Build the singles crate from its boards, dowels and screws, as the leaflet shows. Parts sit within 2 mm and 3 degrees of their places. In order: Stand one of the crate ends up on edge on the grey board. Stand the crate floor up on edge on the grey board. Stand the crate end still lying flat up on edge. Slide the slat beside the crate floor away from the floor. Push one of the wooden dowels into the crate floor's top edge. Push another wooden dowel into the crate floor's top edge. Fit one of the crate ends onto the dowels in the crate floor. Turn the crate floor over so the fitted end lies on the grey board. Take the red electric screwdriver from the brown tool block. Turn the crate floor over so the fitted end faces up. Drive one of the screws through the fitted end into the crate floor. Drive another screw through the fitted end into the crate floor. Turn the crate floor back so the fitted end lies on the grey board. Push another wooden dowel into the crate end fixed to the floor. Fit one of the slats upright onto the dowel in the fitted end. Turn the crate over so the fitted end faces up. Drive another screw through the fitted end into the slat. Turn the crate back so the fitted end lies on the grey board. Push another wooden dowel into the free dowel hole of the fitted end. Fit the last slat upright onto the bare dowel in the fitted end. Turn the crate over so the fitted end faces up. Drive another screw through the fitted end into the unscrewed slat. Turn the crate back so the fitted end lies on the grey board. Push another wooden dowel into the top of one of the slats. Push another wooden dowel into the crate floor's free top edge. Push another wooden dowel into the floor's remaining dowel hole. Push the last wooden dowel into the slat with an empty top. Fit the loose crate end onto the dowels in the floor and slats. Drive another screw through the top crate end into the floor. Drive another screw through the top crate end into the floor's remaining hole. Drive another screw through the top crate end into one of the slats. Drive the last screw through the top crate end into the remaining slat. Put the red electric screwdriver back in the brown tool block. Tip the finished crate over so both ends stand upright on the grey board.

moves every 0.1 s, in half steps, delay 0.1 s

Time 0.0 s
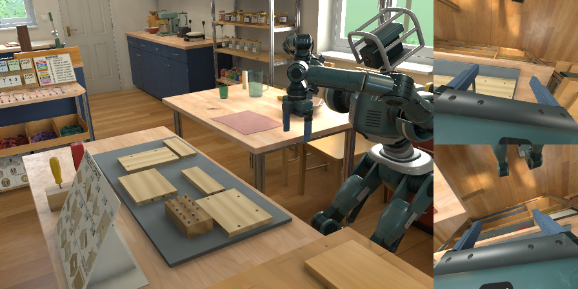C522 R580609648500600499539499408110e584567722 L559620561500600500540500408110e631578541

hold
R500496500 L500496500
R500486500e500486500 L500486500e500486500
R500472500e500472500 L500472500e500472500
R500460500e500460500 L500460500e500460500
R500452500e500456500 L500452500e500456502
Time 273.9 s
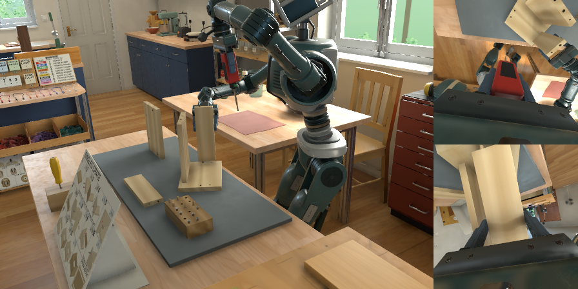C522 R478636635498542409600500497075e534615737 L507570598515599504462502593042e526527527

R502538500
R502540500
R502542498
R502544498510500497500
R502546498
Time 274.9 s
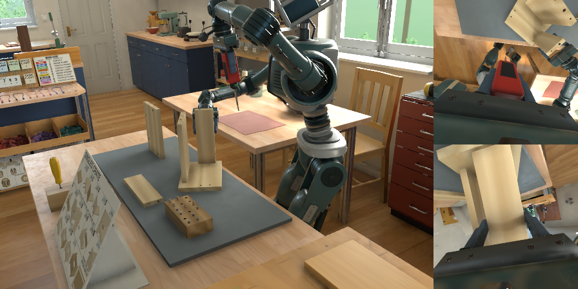C522 R478639636498541409600499497075e534617736 L508570598515599504462502593042e526527527

R504554498
hold
hold
R504550499
hold
hold
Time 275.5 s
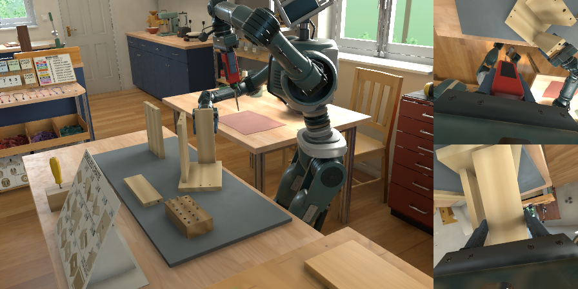C522 R478640636498541409600499497075e535617736 L507570598515599504462502593042e526527527

hold
R502542498
R502534498512500496500
R502526500510500499500
R502518498508500499500
R502512498506500499500
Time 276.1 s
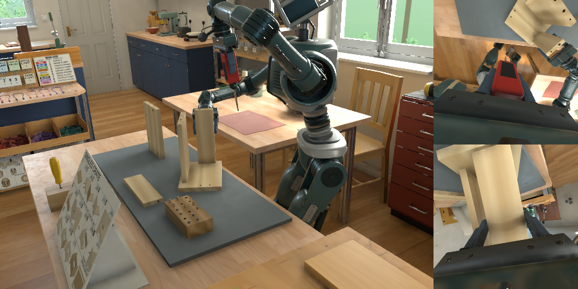C522 R478640636498541409600499497075e535617737 L507570598515599504462502593042e526527527

R502508498506500499517
R502506498
hold
hold
hold
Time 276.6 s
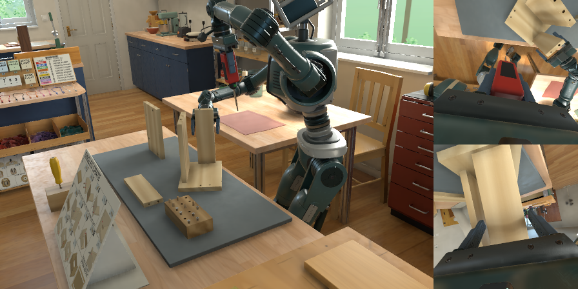C522 R479640635498543410600499497092e534617737 L507570598515599504462502593042e526527527

hold
hold
R500492518
R501484536
R501478552
R501476554498500502460
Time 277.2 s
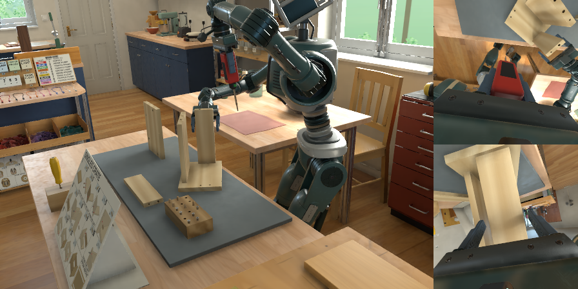C522 R479638640498544410600499497092e536615739 L507570598515599504462502593042e526527527

R496482545497498510460
R491496527497494521460
R483510510497490537460
R478518499495486551466
R475524495494484559500
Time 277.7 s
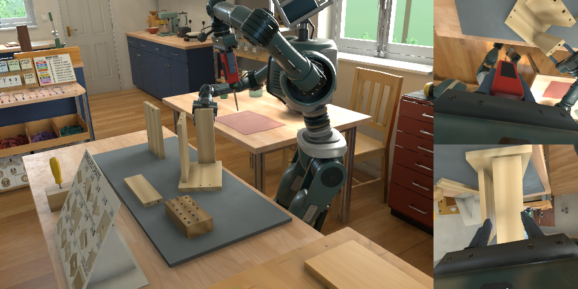C522 R476636648494541409598520502058e540613743 L507570598515599504462502593042e526527527

R475524495494484561500
R479524495494484563500
R481522496494484565500
R481520496497484567500
R484518498499484567500
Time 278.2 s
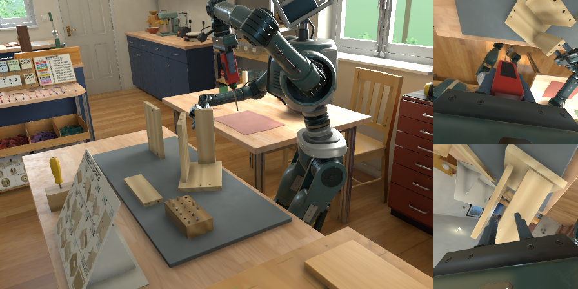C522 R470642647487530405570570513038e543622737 L507570598515599504462502593042e526527527

R486518498499486567500
R488518500498486565500
R488516500500486564500
R488514498501486566500
R490514497501486566500
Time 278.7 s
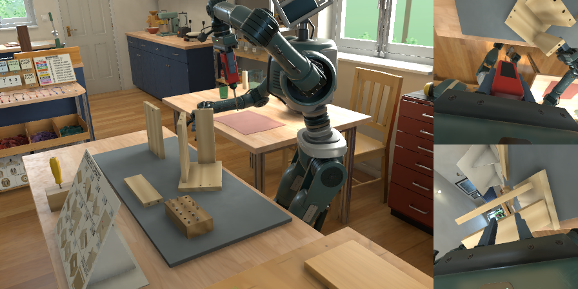C522 R467647647485521403516597519038e544630730 L507570598515599504462502593042e526527527

R492514497501488566500
R492512497501488566500
R494512497502486564500
R491512495502486564500
R491512493501488566500
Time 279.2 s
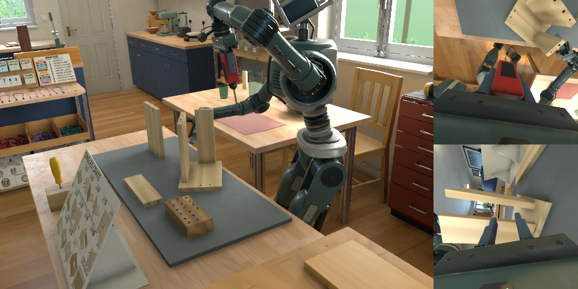C522 R464650646487513402451585518038e544637720 L507570598515599504462502593042e526527527

R491512491501488566500
R491514491501488566500
R488514487499488567500
R488514483498488565500
R486512482498488565500
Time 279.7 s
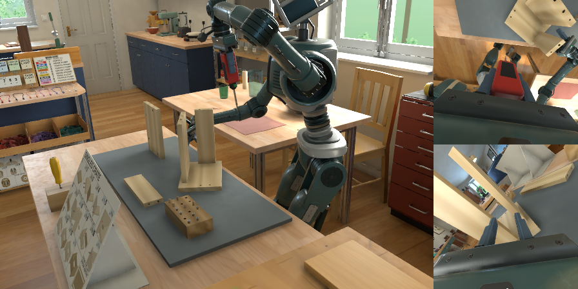C522 R462654643492507401412547510038e540639713 L507570598515599504462502593042e526527527

R486514482498488563500
R488512481499490553500
R490510485499492538500
R495506491499496520500
hold
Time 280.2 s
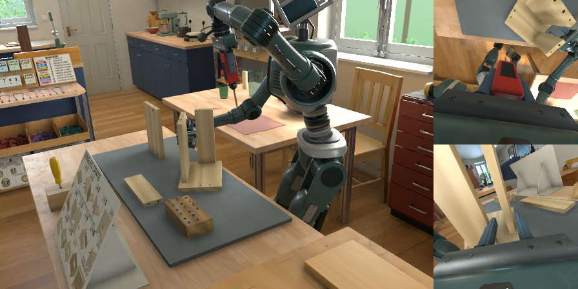C522 R459656639499503400400503501038e533638704 L507570598515599504462502593042e526527527

hold
hold
R501504494500500502500
R500508482498502502500
R499508462496502502500
R499504446
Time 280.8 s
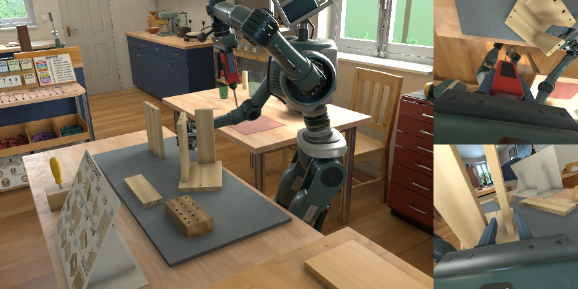C522 R459658636498502400400501502038e532638703 L507570598515599504462502593042e526527527

R499502432
R499500432
R499500446
R499500464
R500500482
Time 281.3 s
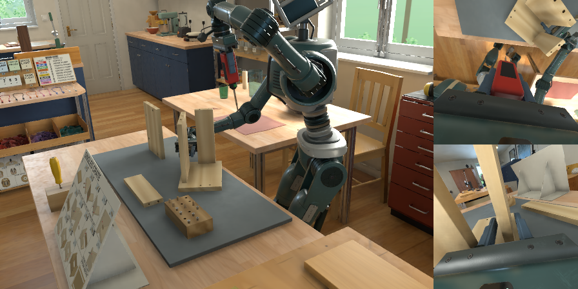C522 R458658620498501400400500502038e530639694 L507570598515599504462502593042e526527527

hold
hold
R500498500500500500462
hold
R500500500
hold
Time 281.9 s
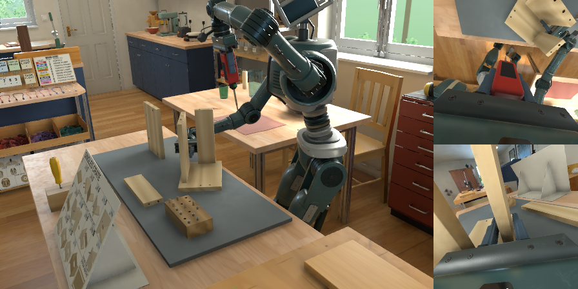C522 R458658619498501400400500502025e530639693 L507570598515599504462502593042e526527527

hold
hold
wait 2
R500494500
R500486500e508504497
R500472500e508504501
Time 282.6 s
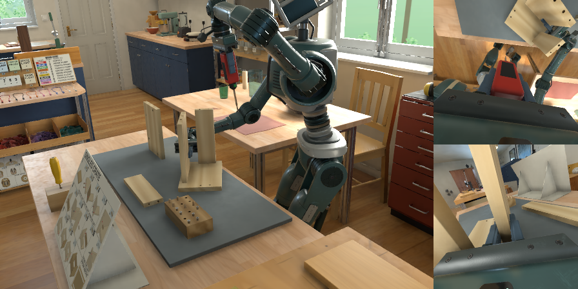C522 R458658619498501400400500502018e530639693 L507571598515599504462502593042e526527527

R500458498e505500507
R500452500496500497500
R504456499493500491500
R508458499493500477500
R512464498495500464500
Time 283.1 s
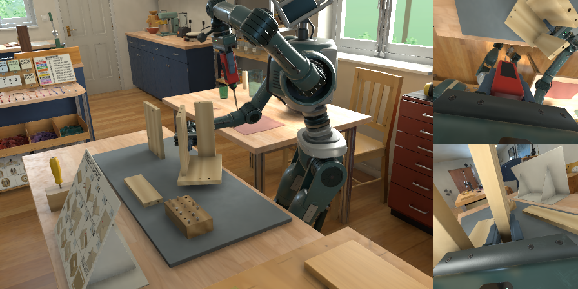C522 R459650619498502400400503503018e532639695 L506571598515599504462502593042e526527527

R516472500494500456500
R518478500494502450500
R518478500495502448500
R518478500495500448500
R520478499495500448500
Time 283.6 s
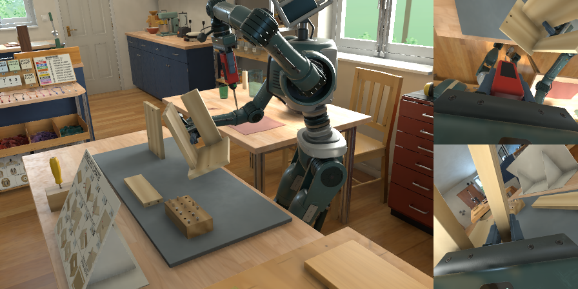C522 R463644619497502400410544504018e535640700 L507571598515599504462502593042e526527527

R518478500495500446500
R518478500495500448500
R518478500495500448500
R520478499495500448500
R520478499495500448500
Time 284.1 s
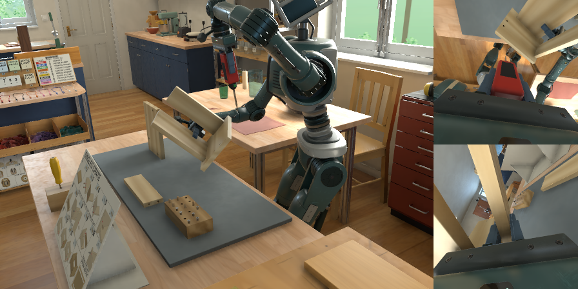C522 R467640618498502400441580503018e537640705 L507571598515599504462502593042e526527527

R518478500495500448500
R518478500496500450500
R518478500496500450500
R518478500496500450500
R520478499496500450500
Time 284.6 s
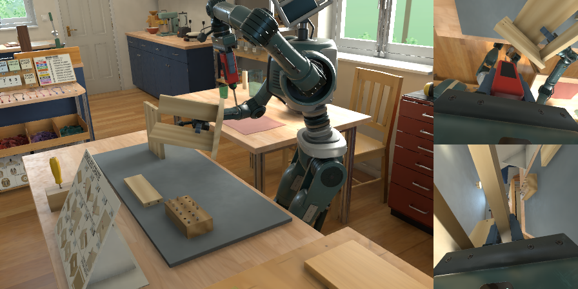C522 R472636618498503400484599503018e538639710 L507571598515599504462502593042e526527527

R520478499496500450500e510500513
R520478499496500450500e507500511
R518478500496500450500e506496515
R518478500496500450500e502492518
R518478500494500452500e502492518
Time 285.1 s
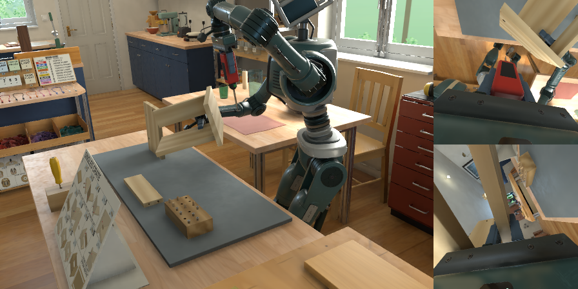C522 R476631618498502400532595502018e539637715 L507570598515599504462502593042e526527527

R518478500494500454500e502492518
R520478499494498454500e502490516
R520476499496498452500e500490516
R520478499496500452500
R518478500496500454500
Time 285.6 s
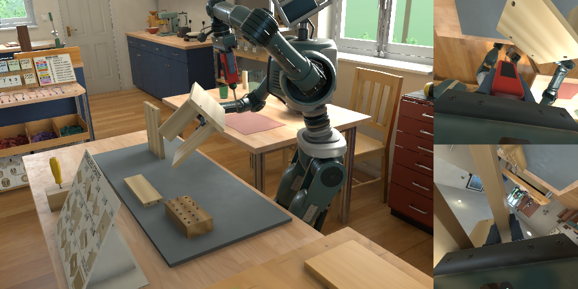C522 R481627618498502400572570500018e539634721 L507571598515599504462502593042e526527527

R518478500494498454500
R518476500494498454500
R518480500496500454500
R520478499496500456500
R520480499494498456500
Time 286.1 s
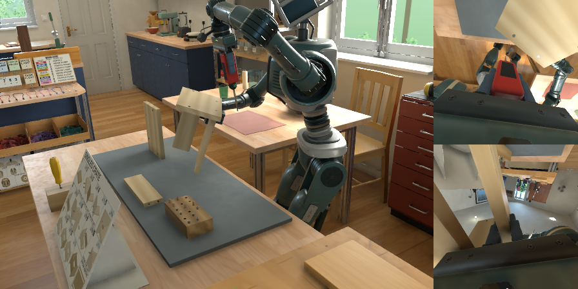C522 R486623617498501400596530499018e538629726 L507571598515599504462502593042e526527527

R516486500495498464500
R512498498496498472500
R508508499496500484500
R506514499
R502508500
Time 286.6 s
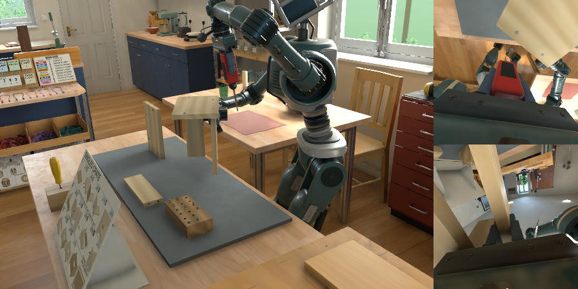C522 R489624617499500400600501499018e539627729 L507571598515599504462502593042e526527527

R502498500496500502500
R502494500
hold
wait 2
R502492500
hold
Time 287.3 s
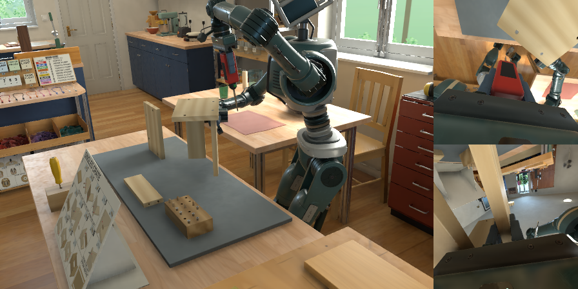C522 R489625617499500400600500499018e539628729 L507571598515599504462502593042e526527527

R502492498
hold
hold
hold
R502500502
R502512502
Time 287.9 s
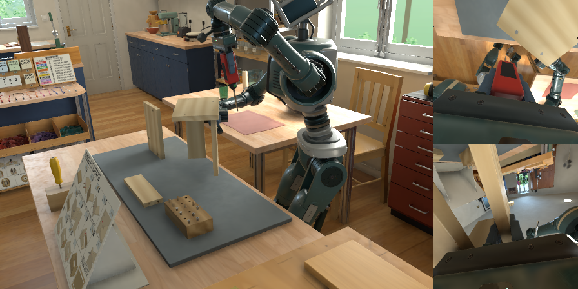C522 R489624617499500400600500499018e539628729 L507571598515599504462502593042e526527527

R500522502494502503500
R500520502
R500516502
R502510500
R502506500
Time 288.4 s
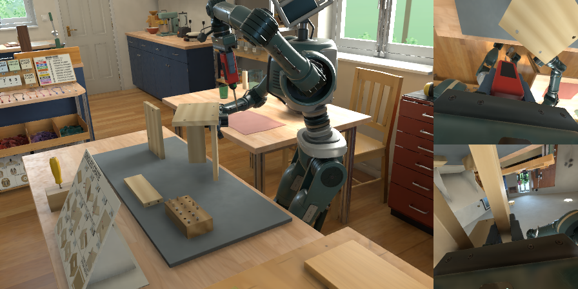C522 R489630618498498400600500498018e541630728 L507571598515599504462502593042e526527527

R502502500
R500500500
R502500498
R502500498
R502502500
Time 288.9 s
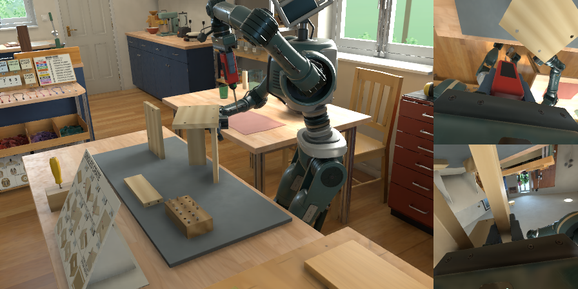C522 R489632618498499400600500498018e542631727 L507571598515599504462502593042e526527527

hold
hold
hold
R502498500
R502504500500500500500
R502508500502500498500
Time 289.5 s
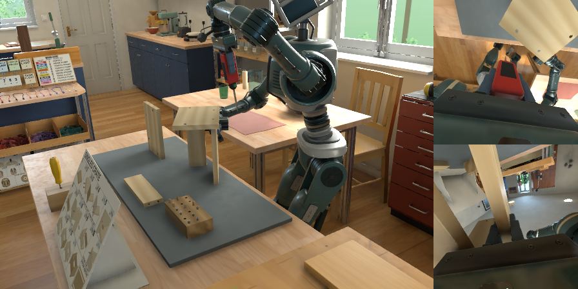C522 R489634618498499400600500498018e542632727 L507571598515599504462502593042e526527527

R500506500502500500500
R500502500500500502500
hold
hold
hold
hold
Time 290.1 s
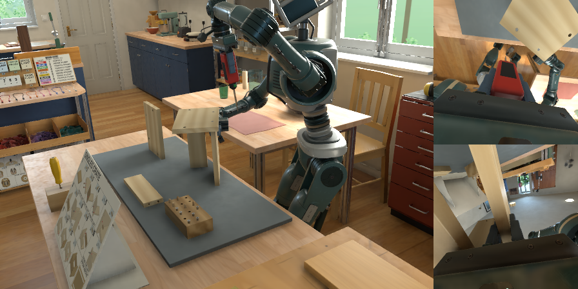C522 R489635618498500400600498498018e542631727 L507571598515599504462502593042e526527527

L494510483
L483524462500500502500
L472540441499500504500
L466548428499498504500
L466554422499498504500
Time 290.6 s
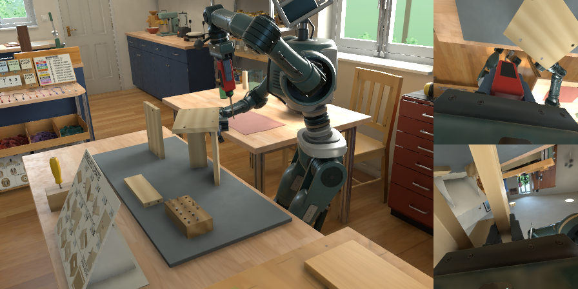C522 R489635618498500400600498498018e542631727 L502577589513599504462501593042e527531521

L463554418499500504500
L463554418497500504500e525542456
L463554418497498506500
L463554420
L463556420499500504500
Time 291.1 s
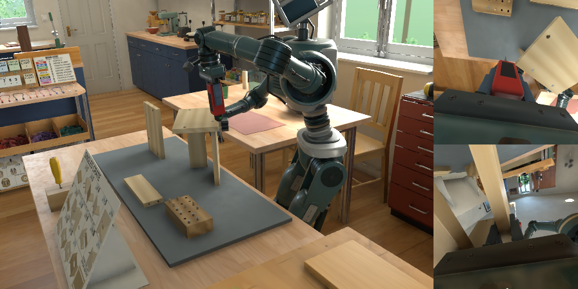C522 R489635618498500400600498498018e542631727 L492592568509600503461501592042e533544508

L461556418499500506500
L461554418497498506500
L463554420497498506500
L463554420e520526483
L461554420499500504500
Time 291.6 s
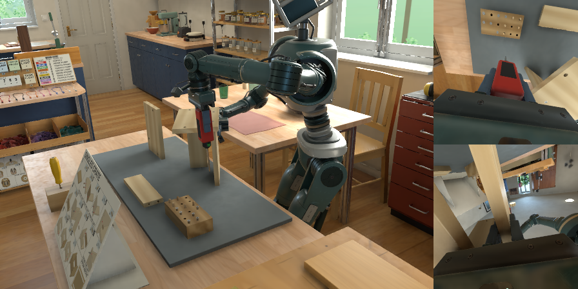C522 R489635618498500400600498498018e542631727 L482608547504600501460500592042e539556501

L462554422499498506500
L469552431499498506500
L475548445499500504500
L484538468
L492526485
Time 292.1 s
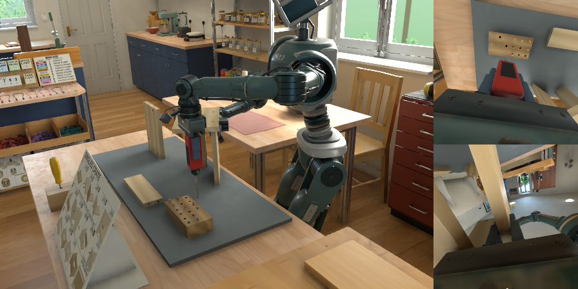C522 R489635618498500400600498498018e542631727 L474622529501600501460500592042e542562498

L498510496
L500502500
hold
hold
L501502504
L501506508
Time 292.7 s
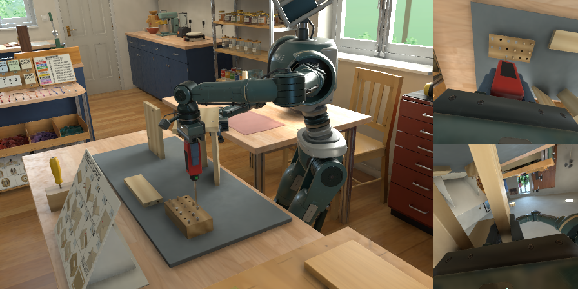C522 R489635618498500400600498498018e542631727 L473625528500600501460500592042e542563498

L501504508
hold
hold
hold
hold
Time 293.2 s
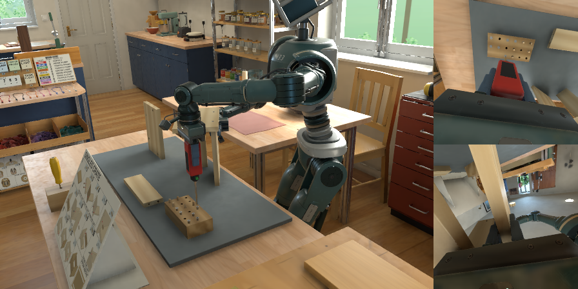C522 R489635618498500400600498498018e542631727 L473626529500600500460500592042e541563498

L500500498
L500504498
L500506498
L500506500
L500506500
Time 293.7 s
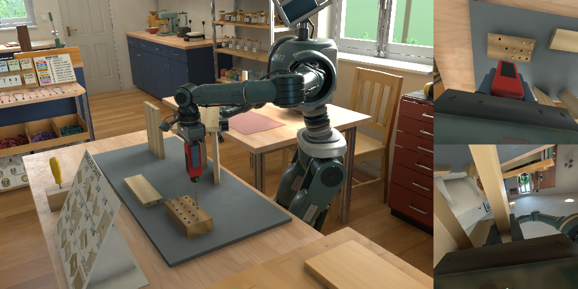C522 R489635618498500400600498498018e542631727 L473627529500600501460500592042e541564498

L500506500
L500506500
L502506500
hold
L502506498500500500500
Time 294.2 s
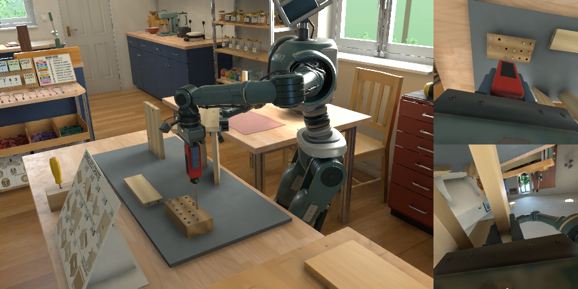C522 R489635618498500400600498498018e542631727 L473628529500600500460500592042e541564498

hold
hold
hold
hold
hold
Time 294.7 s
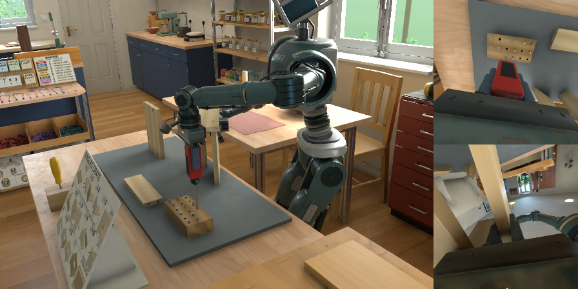C522 R489635618498500400600498498018e542631727 L473629529500600500460500592042e541564498

hold
hold
hold
hold
hold
